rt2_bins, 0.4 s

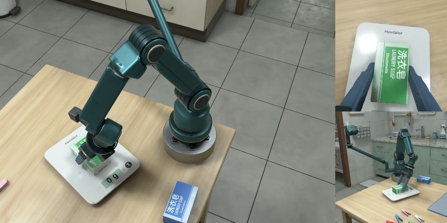R 271 -29 827, 22 -45 -87, -90 -43 0, 57. Camera 259 519 1607, -22 -60 -77, -94 35 0

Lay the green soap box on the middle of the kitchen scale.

0 128 128 127 128 128 128 0
